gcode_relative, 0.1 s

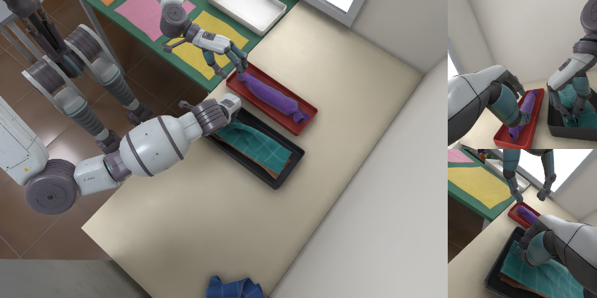R 487 214 45, -1 -2 -100, -4 100 -2, 0, tips 22 53 151, 30 71 154, 6 67 153. L 418 328 135, 59 0 -81, -73 -41 -54, 44, tips 22 -26 153, 30 -90 155, 6 -91 154. Base. Camera 784 -165 1047, -22 27 -94, 78 63 0

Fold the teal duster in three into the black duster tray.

T1 G91 G1 X-0.9 Y-1.3 Z-0.4 A1.7 B0.3 C-0.1 S0.0
